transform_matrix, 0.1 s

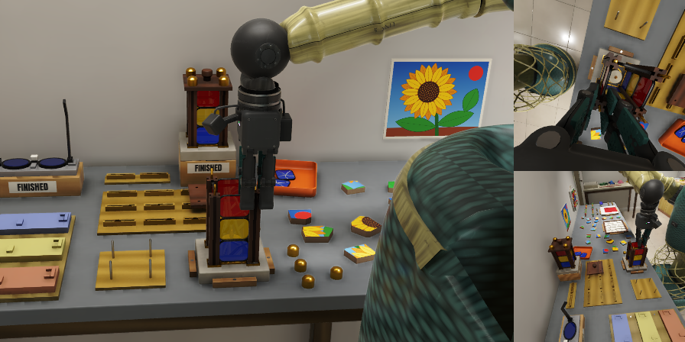R 520 194 945, 0 0 -100, 100 -5 0, 16. Base. Camera -481 383 1426, 90 -17 -40, -17 -98 3
matrix: 0.049 0.999 -0.003 0.520 0.999 -0.049 -0.001 0.194 -0.001 -0.003 -1.000 0.945; gripper: 0.016
base: 0.000 0.000 0.000

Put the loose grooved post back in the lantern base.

matrix: 0.050 0.999 -0.004 0.520 0.999 -0.050 0.000 0.194 0.000 -0.004 -1.000 0.940; gripper: 0.008
